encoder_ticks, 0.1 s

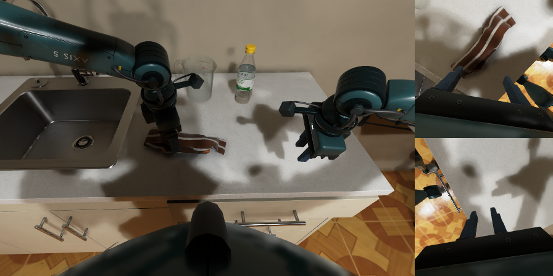R joints 87 62 -93 125 -105 80 -21, 412 -235 1018, 22 1 -98, 97 -9 21, 30. L joints 114 26 -122 107 -86 62 7, 463 96 1032, 20 0 -98, -92 -33 -19, 91. Torso joints 476. Base. Head 0 48. Camera 108 0 1402, 67 0 -74, 0 -100 0
3041,2754,991,3467,851,2964,1812,30,3347,2342,659,3267,1064,2749,2126,91,476,0,0,2048,2049,2594

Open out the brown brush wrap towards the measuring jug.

3040,2754,990,3467,849,2962,1812,30,3356,2321,654,3282,1067,2740,2157,91,477,9,10,2048,2049,2593
